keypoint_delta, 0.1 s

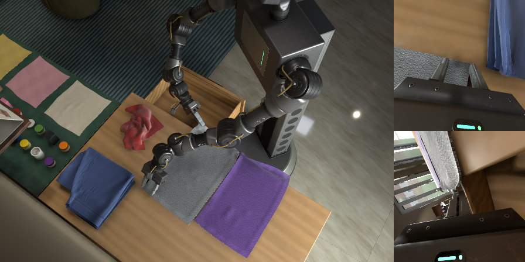R -19 1665 892, 55 47 -69, -29 88 37, 3. L -267 1660 555, -38 79 -49, -79 0 62, 49. Base. Camera 2482, -2 89 46, 100 3 0

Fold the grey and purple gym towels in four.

R500500500499504501502496498 L499506499500500500501500500 B500500500
